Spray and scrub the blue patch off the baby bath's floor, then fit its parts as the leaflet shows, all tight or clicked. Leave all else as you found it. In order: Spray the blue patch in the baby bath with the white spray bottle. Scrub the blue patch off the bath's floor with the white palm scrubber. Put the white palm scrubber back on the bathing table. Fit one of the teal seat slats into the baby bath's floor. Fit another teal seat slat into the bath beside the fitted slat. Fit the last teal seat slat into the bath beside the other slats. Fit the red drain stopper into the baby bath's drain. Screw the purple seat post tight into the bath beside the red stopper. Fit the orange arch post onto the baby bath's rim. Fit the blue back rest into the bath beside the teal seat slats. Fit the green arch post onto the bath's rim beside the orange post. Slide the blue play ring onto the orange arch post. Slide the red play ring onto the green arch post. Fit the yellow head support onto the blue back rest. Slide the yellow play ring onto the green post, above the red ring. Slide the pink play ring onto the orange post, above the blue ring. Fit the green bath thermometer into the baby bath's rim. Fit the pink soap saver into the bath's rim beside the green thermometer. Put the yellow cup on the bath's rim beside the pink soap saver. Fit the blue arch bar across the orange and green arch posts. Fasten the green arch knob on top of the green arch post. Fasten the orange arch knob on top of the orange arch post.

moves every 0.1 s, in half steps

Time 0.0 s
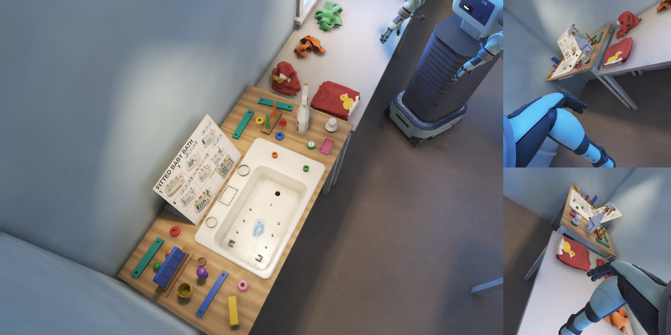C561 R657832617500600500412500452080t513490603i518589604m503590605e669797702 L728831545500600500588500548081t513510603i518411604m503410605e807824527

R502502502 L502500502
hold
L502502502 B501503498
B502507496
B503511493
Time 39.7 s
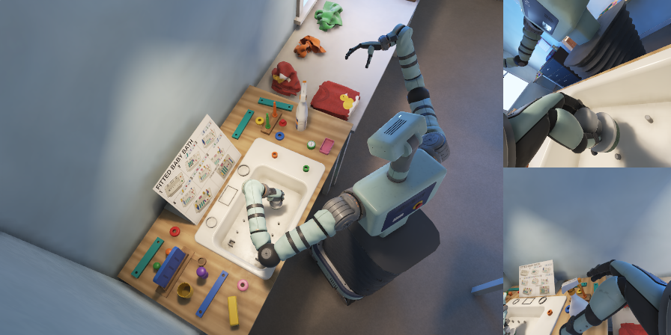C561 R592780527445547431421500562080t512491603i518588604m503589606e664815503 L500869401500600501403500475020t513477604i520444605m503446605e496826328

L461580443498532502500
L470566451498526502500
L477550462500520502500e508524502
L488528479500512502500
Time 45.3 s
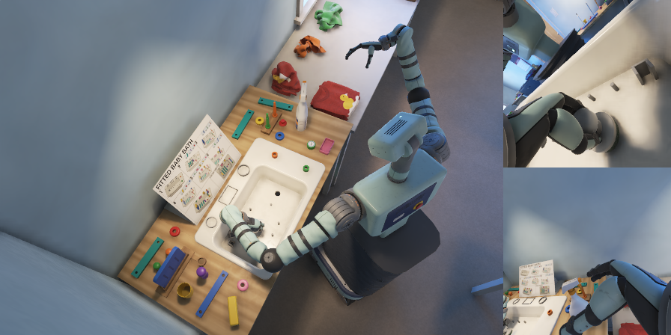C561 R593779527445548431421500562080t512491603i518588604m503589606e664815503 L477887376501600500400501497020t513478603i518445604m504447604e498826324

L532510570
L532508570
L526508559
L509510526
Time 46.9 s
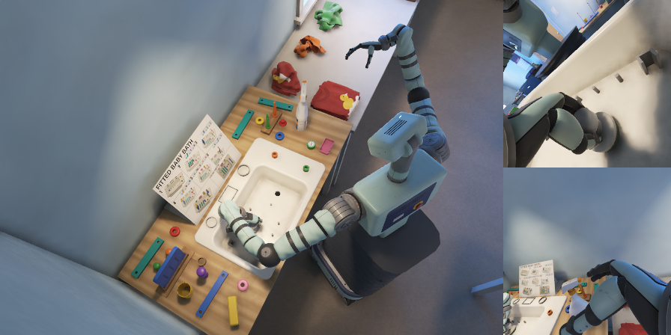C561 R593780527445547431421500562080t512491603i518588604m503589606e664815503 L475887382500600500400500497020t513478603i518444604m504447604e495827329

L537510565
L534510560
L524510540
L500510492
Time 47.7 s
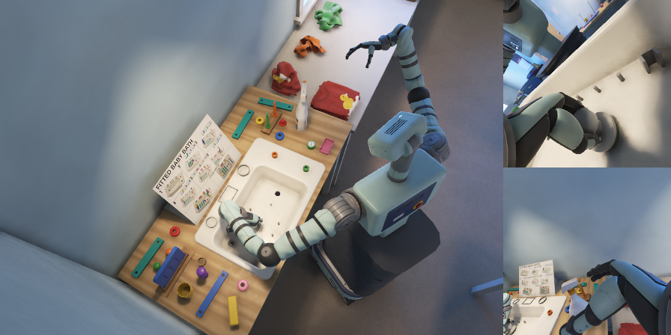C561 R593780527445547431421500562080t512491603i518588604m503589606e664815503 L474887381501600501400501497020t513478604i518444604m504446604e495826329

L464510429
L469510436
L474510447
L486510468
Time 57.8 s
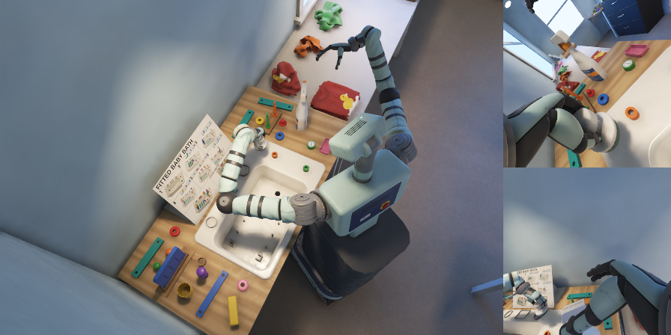C561 R561780527446547431421500561080t512491603i518588604m503589606e632815503 L484838465498600499452499412020t513478604i518444604m504446605e454815378

L528500496500496500500
L559498492500490500500
L580496491500488500500
L594496490500486500500
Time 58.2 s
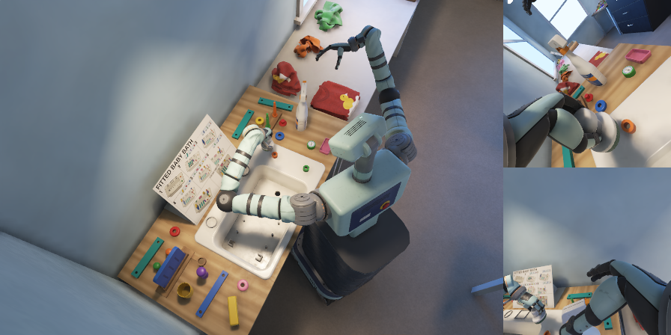C561 R561780527446547431421500561080t512491603i518588604m503589606e632815503 L495838464498600499458498409020t514478604i518444604m504446605e454814381

L603496489502484498500
L604496490502484498500
L603496489500484498500e520490568
L602496491500484498500
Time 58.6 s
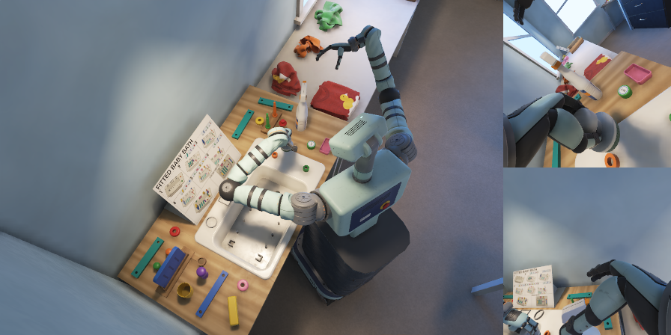C561 R561780527446547431421500561080t512491603i518588604m503589606e632815503 L518837462498600500469499405020t514478604i518444604m504446605e457811393

L603496497500482498500
L603496508500480498500
L599498523500480498500
L594498541500482498500e576476596
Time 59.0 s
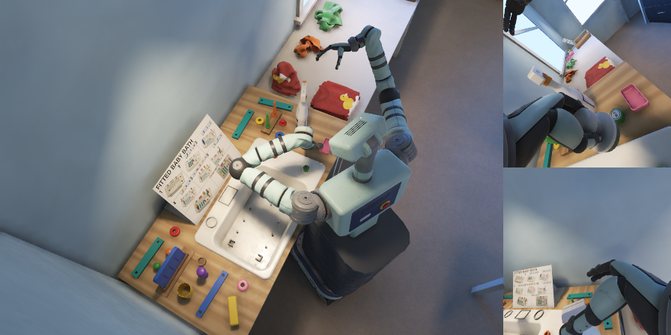C561 R561780527446547431421500561080t512491603i518588604m503589606e632815503 L538836464499600500482500402020t514478604i518444604m504446605e468804414

L584498555500482498500e580484585
L572500565500482498500e581486571
L564500575500482498500e579490560
L556500582502482498500e581496552
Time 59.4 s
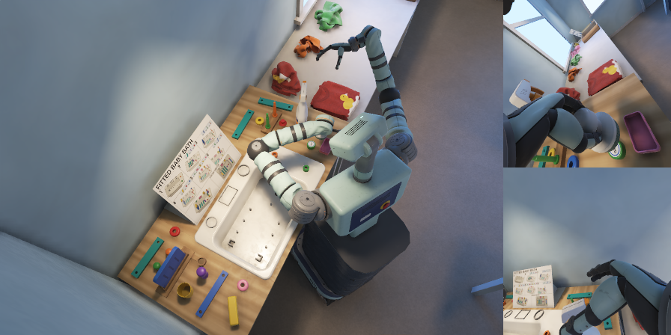C561 R561780527446547431421500561080t512491603i518588604m503589606e632815503 L558836479499600499497499400020t514478604i518444604m504446605e487801431

L552506583502482498500
L552516583502482498500
L547538576502480498500
L539558566503478497500
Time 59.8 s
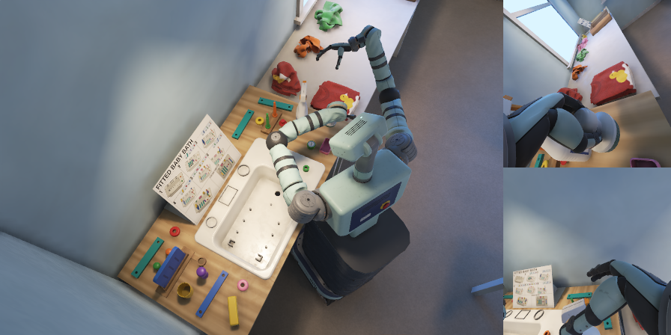C561 R561780527446547431421500561080t512491603i518588604m503589606e632815503 L570840498499600499512499401020t514478604i518444604m504446605e507802440

L525578546503478497500
L515590526502478498500
L506580511502484498500
L498560502500490498500
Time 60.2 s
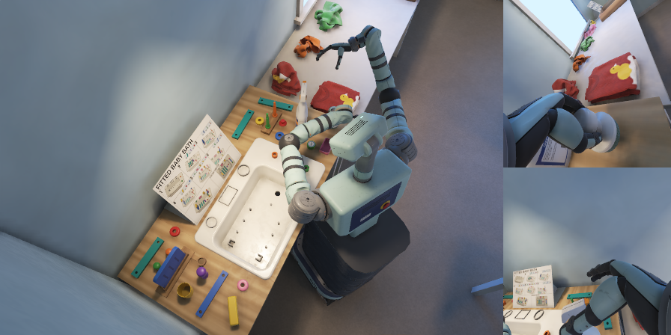C561 R561780527446547431421500561080t512491603i518588604m503589606e632815503 L574857505499600500526500403020t514478604i518444604m504446605e518811441

L497534497500494498500
hold
hold
L498502498
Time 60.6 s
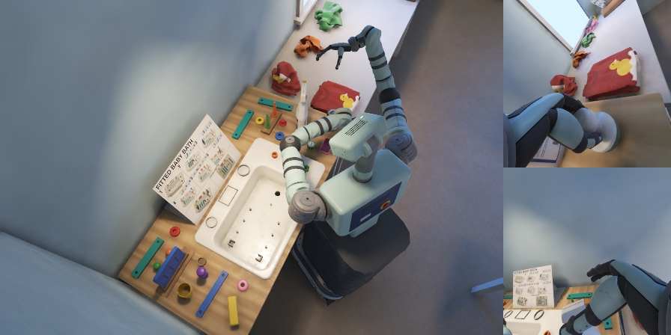C561 R561780527446547431421500561080t512491603i518588604m503589606e632815503 L574862505500600500529500404020t514478604i518444604m504446605e518813441

hold
hold
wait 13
Lt502473490
hold
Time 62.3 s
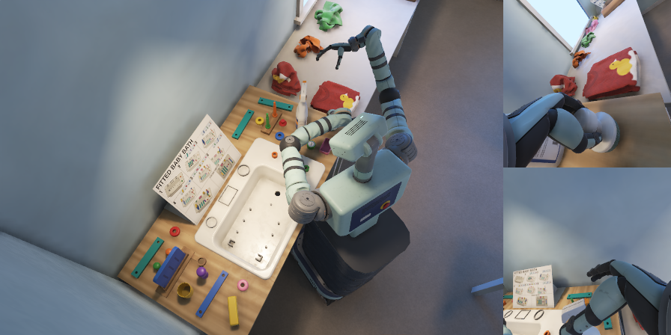C561 R561780527446547431421500561080t512491603i518588604m503589606e632815503 L574862505500600500529500404020t513478604i518444604m504446605e518814441

hold
hold
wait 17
L498508498
L497514497
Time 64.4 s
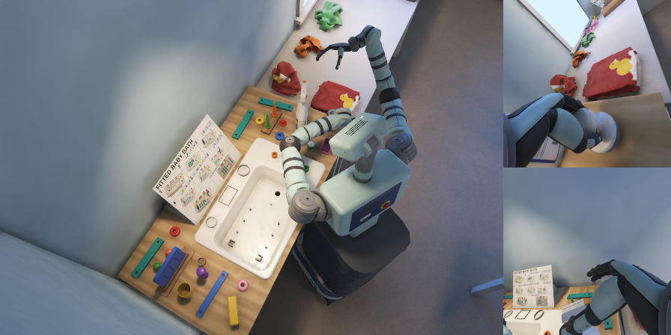C561 R561780527446547431421500561080t512491603i518588604m503589606e632815503 L574862505500600500529500404020t513478604i518444604m504446605e518814441

L497514495
L499512496t502479493i499516495m501506498
Lt501493499i499506499m500502500
Lt500501500i500499500m500499500
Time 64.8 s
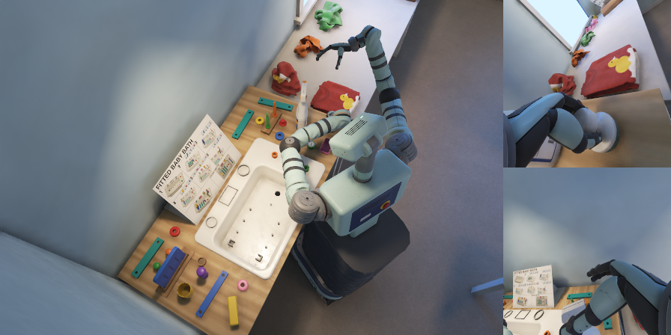C561 R561780527446547431421500561080t512491603i518588604m503589606e632815503 L574865505500600500529500404021t513478604i519443605m504446605e518815441

L498500498t500501500m500499500
Lt500501500i500499500m500498500
Lt500502500i500498500m500498500
Lt500506500i500494500m500492500
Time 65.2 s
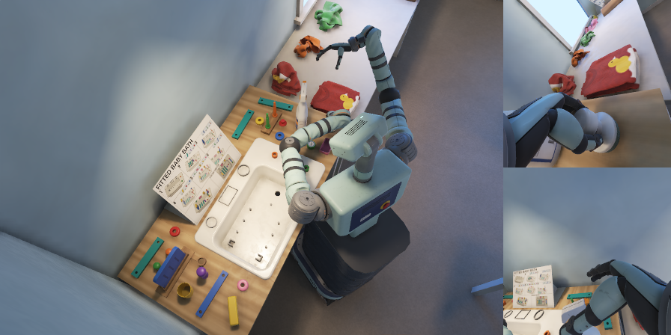C561 R561780527446547431421500561080t512491603i518588604m503589606e632815503 L574865505500600500529500404026t513481604i518441605m504443605e518815441

Lt500513500i500487501m500487500
L500496498t500513500i499486501m500485500
L500476498i499491500
L499452496t500504500
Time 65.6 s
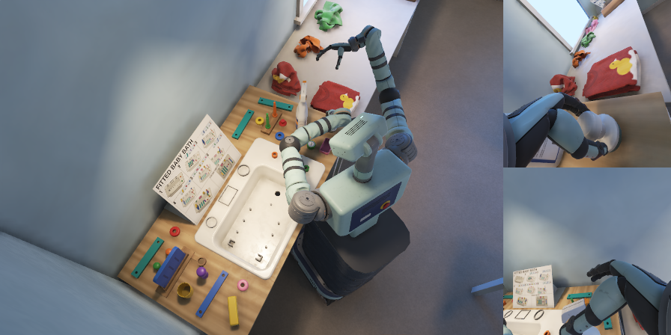C561 R561780527446547431421500561080t512491603i518588604m503589606e632815503 L574862505500600500529500404052t513493604i518428606m504429605e518814441

L499430496
L498414498
L498420498
L501438496
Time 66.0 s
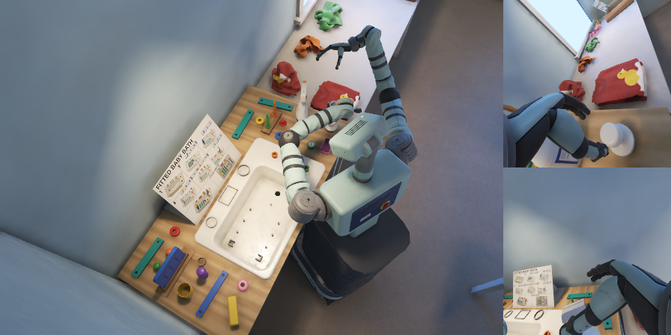C561 R561780527446547431421500561080t512491603i518588604m503589606e632815503 L574843505500600500529500404055t513494604i518427605m504427605e517805442

L501466496
hold
L498500498
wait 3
L499500496
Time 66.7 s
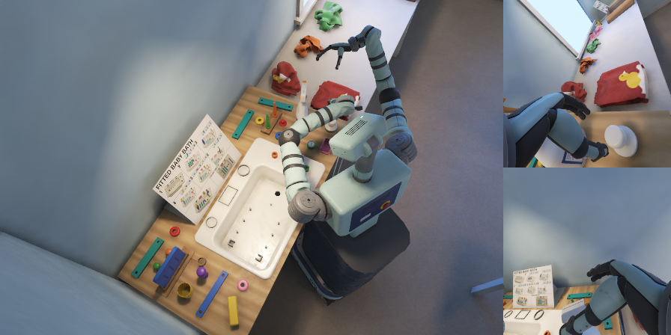C561 R561780527446547431421500561080t512491603i518588604m503589606e632815503 L574841505500600500529500404055t513494604i518427605m504427605e517802442

L497500493
hold
hold
hold
hold
